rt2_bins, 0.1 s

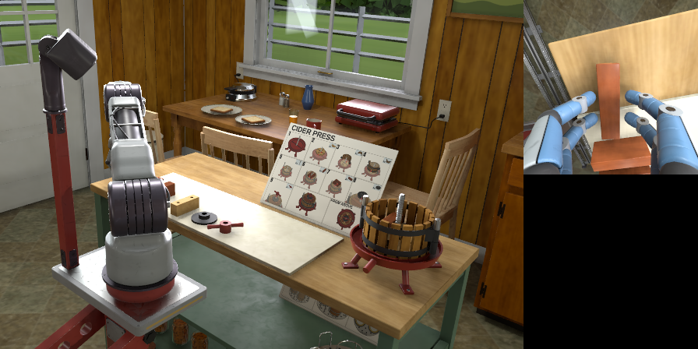R 711 622 54, 0 -9 -100, 99 -17 1, 41, tips 18 -29 147, 18 28 146, -18 29 147, -18 -28 147. Base. Camera -370 -894 759, 73 59 -36, 64 -77 4

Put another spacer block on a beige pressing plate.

0 128 129 128 128 128 128 182 128 131 128 128 126 128 128 124 128 128 131 128 128 128 128
